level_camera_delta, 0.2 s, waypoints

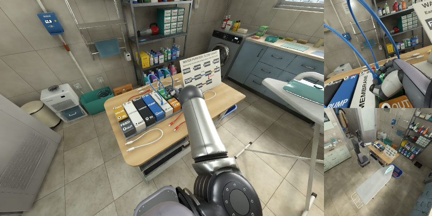R 22 508 598, -92 40 -3, -5 -4 100, 3, tips 14 27 90, 15 48 92, 6 38 52, -8 37 47. Base. Head -28 48. Camera 1375, 0 74 67, 100 0 0

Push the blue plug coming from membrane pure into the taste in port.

R498503498500500500497t502517491i504483488m500500500r500500500 B500500500 E500500
